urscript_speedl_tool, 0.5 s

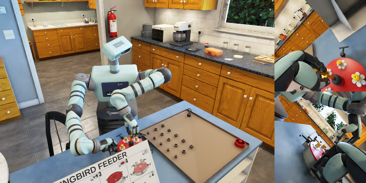R -133 711 739, 35 91 24, 75 -42 51, 0, tips 18 37 68, 15 40 104, 5 37 63. L -34 638 768, 0 100 0, -78 0 63, 11, tips 13 -24 104, 20 -50 105, 5 -45 105. Base. Camera 752, 0 45 89, 100 1 0

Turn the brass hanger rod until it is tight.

speedl(in_tool([0.000, 0.000, 0.000, 0.00, 0.00, 0.00]), a=5) # right
rq_move(255) # right
set_thumb([0.000, 0.000, 0.000]) # right
set_index([0.000, 0.000, 0.000]) # right
set_middle([0.000, 0.000, 0.000]) # right
speedl(in_tool([0.002, 0.001, 0.001, 0.00, 0.01, 1.23]), a=5) # left
rq_move(255) # left
set_thumb([0.000, -0.005, -0.002]) # left
set_index([0.000, 0.005, -0.002]) # left
set_middle([0.000, 0.004, -0.001]) # left
set_base([0.000, 0.000, 0.000])
